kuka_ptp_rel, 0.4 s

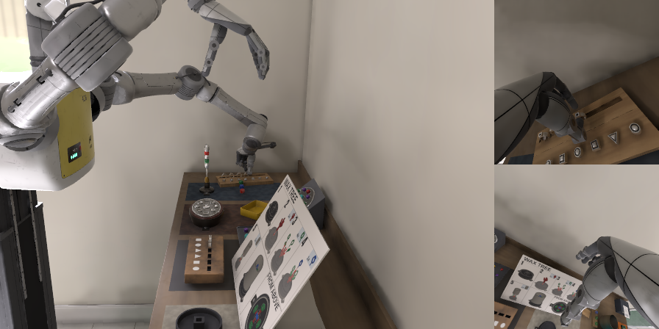R joints 105 64 -53 97 -94 101 -125, 557 -153 1358, 0 0 -100, 100 0 0, 104, tips 9 -10 133, 25 112 135, 7 113 135, -11 113 131. L joints 69 71 -107 56 -105 73 -58, 546 704 833, -3 10 -99, 38 -92 -11, 9, tips 17 -33 123, 18 -69 124, 6 -47 80, -11 -43 71. Torso joints 741. Base. Camera 642 -1147 1468, -5 95 -31, 100 6 2

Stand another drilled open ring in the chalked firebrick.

L: PTP_REL {A1 0.13, A2 -0.04, A3 0.00, A4 0.13, A5 -0.02, A6 0.17, A7 0.11}
L: GRIP(4.3)
L: SET_thumb({thumb_x 0.6, thumb_y -4.7, thumb_z 0.1})
L: SET_index({index_x 0.1, index_y 3.9, index_z 0.1})
